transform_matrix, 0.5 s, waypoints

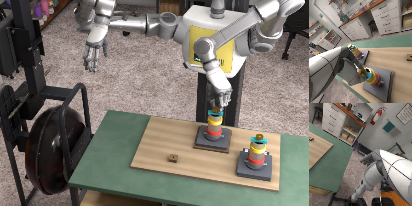R 594 -320 1122, 0 0 -100, 100 0 0, 104, tips 9 -10 133, 25 112 135, 7 113 135, -11 113 131. L 594 172 1031, 0 0 -100, -56 -83 0, 10, tips 15 -31 134, 16 -68 136, 7 -47 75, -11 -43 67. Base. Camera 1946 521 2029, -75 -33 -58, -40 92 -1
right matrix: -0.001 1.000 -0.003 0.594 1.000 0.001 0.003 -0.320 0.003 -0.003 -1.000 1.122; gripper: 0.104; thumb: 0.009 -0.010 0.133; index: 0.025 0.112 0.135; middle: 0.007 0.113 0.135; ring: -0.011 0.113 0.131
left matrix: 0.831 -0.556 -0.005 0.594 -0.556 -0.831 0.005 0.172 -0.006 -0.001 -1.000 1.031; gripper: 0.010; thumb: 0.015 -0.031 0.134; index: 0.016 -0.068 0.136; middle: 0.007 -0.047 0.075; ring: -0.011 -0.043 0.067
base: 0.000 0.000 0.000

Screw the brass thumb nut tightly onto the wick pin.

right matrix: -0.001 1.000 -0.003 0.594 1.000 0.001 0.001 -0.319 0.001 -0.003 -1.000 1.121
left matrix: -0.114 -0.994 -0.005 0.594 -0.994 0.114 0.003 0.171 -0.003 0.005 -1.000 1.031; gripper: 0.000; thumb: 0.016 -0.043 0.131; index: 0.018 -0.055 0.132; middle: 0.007 -0.048 0.069; ring: -0.011 -0.044 0.062
